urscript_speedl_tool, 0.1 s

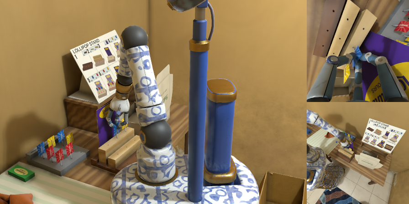R -174 871 1597, -21 98 5, -83 -21 51, 8, tips 0 -13 146, 9 7 145, -9 7 145. Base. Camera 1038, 0 43 90, 100 0 0

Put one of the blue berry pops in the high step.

speedl(in_tool([0.007, 0.007, 0.001, 0.02, -0.07, -0.01]), a=5)
rq_move(255)
set_thumb([0.000, 0.000, 0.000])
set_index([-0.003, 0.018, 0.005])
set_middle([0.001, 0.017, 0.005])
set_base([0.000, 0.000, 0.00])
